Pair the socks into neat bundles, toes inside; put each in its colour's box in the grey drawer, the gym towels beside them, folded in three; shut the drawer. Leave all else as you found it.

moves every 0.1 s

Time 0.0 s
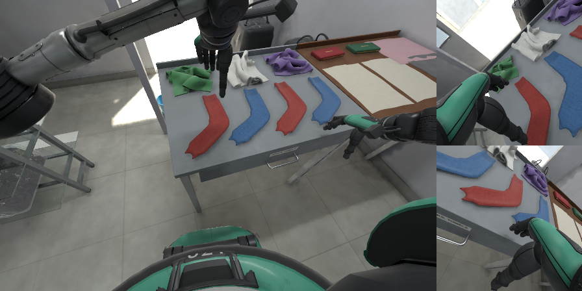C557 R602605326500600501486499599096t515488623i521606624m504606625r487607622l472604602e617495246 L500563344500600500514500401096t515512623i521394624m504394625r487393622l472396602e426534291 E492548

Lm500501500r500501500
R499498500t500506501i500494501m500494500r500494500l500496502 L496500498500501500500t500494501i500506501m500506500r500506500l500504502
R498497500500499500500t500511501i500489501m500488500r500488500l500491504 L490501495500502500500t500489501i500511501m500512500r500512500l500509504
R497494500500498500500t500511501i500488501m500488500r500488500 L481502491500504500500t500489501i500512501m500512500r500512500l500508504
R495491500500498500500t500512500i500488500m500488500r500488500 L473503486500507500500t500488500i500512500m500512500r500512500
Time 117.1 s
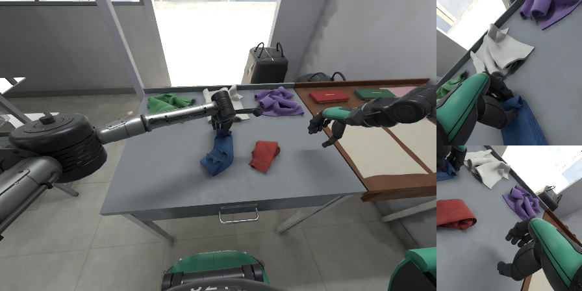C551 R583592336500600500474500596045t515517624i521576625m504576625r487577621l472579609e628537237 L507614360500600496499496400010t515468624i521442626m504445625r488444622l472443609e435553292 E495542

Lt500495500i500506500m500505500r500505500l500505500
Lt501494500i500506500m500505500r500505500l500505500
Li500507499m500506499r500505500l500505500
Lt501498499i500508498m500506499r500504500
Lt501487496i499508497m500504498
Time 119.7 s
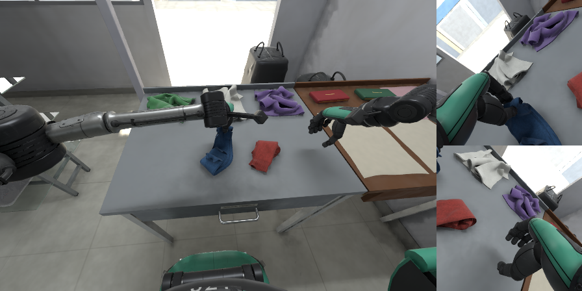C551 R583591335500600500474500596045t515517624i521576625m504576625r487577621l472579609e628537236 L506596347503599517482517403001t515464625i519447626m505449626r487453622l472451609e420548289 E495542

L498495482505507499500
L497497481505507499500
L496499481505508498500
L495501482505509498500
L494503483505509498500e481501489
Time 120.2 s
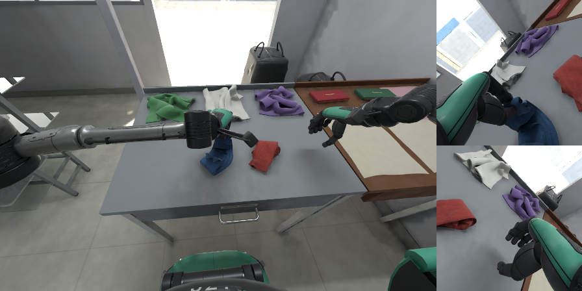C551 R583592335500600500474500596045t515517624i521576625m504576625r487577621l472579609e628537237 L505595337509596526469527409001t515464625i519447626m505449626r487453622l472451609e410549284 E495542

L493505483505508498500e481501488
L492506484505508498500
L492507484505509498500
L492508484505509498500
L491509486505508497500
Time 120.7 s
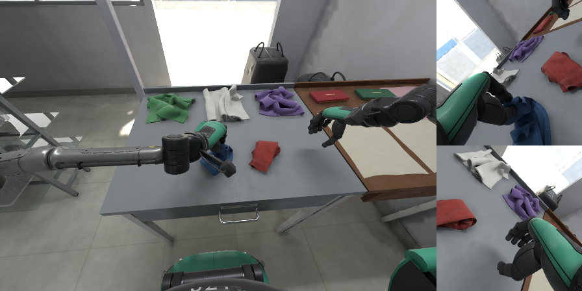C551 R583592336500600500474500596045t515517624i521576625m504576625r487577621l472579609e628537237 L501598329517593533457537418000t515463625i519447626m505449626r487453622l472451609e400551277 E495542

L491511487504507497500
L491513488504507497500
L492513489504506497500
L492514490503505498500
L492514491503505499500
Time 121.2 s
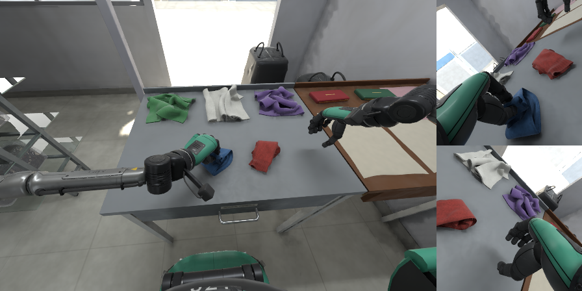C551 R583592336500600500474500596045t515517624i521576625m504576625r487577621l472579609e628537237 L497605323525590537450545426000t516463624i519446626m505449626r487453622l472451609e392556267 E495542

L493513493502504499500
L494511494501503498500
L496508496e496501494
L497506497501501500500
L498503499
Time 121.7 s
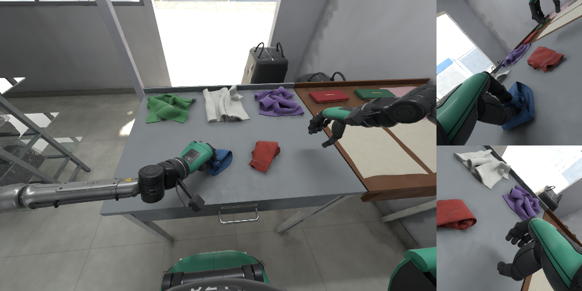C551 R583592336500600500474500596045t515517624i521576625m504576625r487577621l472579609e628537237 L495609321528588538447547430000t516463624i518446626m505449626r487453622l472451609e389557263 E495542

hold
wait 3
Lt501479492i501515495m500506497r500499500l500499500
Lt500490496i502505498m499498498r499492501l499494500
Lt499504499i502490500m499489499r499482502l499486501
Lt499510500i501489500m499486500r500486500l500483501
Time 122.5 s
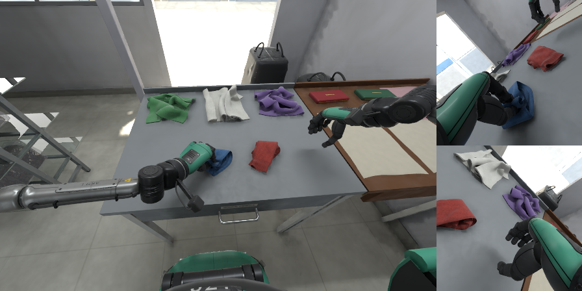C551 R583592336500600500474500596045t515517624i521576625m504576625r487577621l472579609e628537237 L494610321528588538447547430003t516463624i520445627m504445625r487445623l471445610e389557262 E495542

Lt499511500i501485499m500487500r501492499l501489500
Lt499509501i501489498m500493500r501495498l501494499
Li500497499m500498500l501497499
Lt500503501
Lm500501500
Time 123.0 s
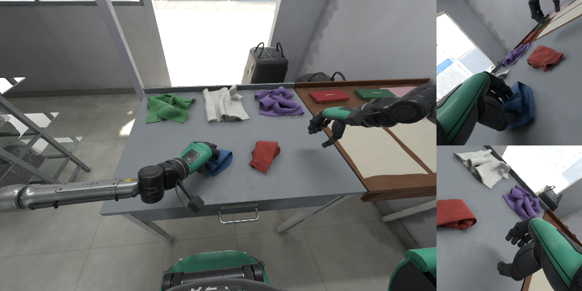C551 R583592336500600500474500596045t515517624i521576625m504576625r487577621l472579609e628537237 L494610321528588538447547429025t515473625i521433625m504434626r488434621l473432609e389557262 E495542

Ll500499500
Lt500502500i500501500
L499498498
L498497497
L497495496t501501500
L496492495
L496488495t500499500
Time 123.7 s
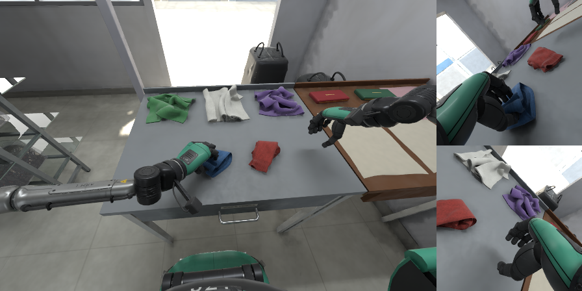C551 R583592336500600500474500596045t515517624i521576625m504576625r487577621l472579609e628537237 L493608319528588538447547429026t515475625i521434625m504434625r488434621l472431609e387556261 E495542

L496486495t500498500
L496484495
L498485496
L499492498
hold
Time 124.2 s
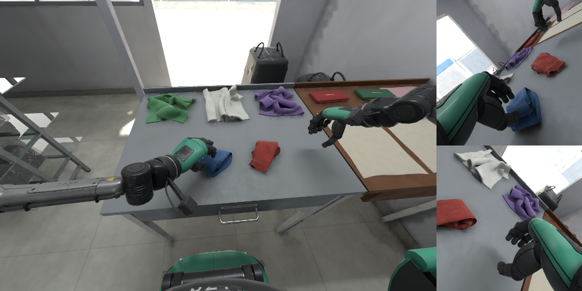C551 R583592336500600500474500596045t515517624i521576625m504576625r487577621l472579609e628537237 L492601317528588538447547429024t515473624i521434625m504434625r488434621l472431609e385553259 E495542

L500499501
hold
hold
hold
hold
L495496499499500500500t500503500i500497500m500497500r500496500l500497500
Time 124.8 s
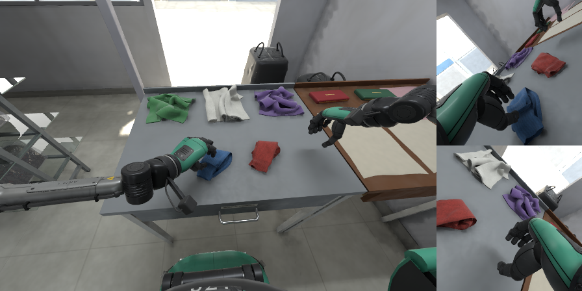C551 R583592336500600500474500596045t515517624i521576625m504576625r487577621l472579609e628537237 L492601317528588538447547429024t515473624i521434625m504434625r488433621l472431609e385553259 E495542

L490492499498500501500t500509500i500491500m500491500r500491500l500491500
L484487499496500502500t500514500i500486500m500486500r500487500l501489500
L477485498495500504500t500515500i500485500m500485500r500486500l500485500
L470488499493498505500r500490500e486472484
L465492500491497506500
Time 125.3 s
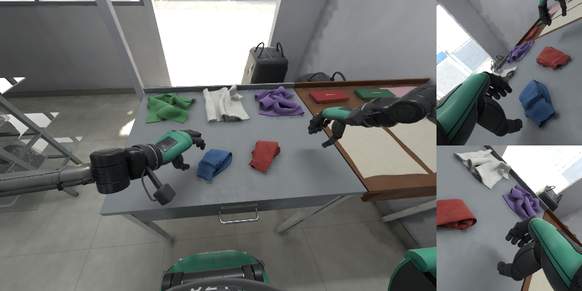C551 R583592336500600500474500596045t515517624i521576625m504576625r487577621l472579609e628537237 L480595316522593530446537425058t515489625i521416625m504416625r488416621l472413609e379543253 E495542

L462495502490495506500
L461496502489494506500
L461497503489494506500
L461498503490494507500
L461499503490494507500
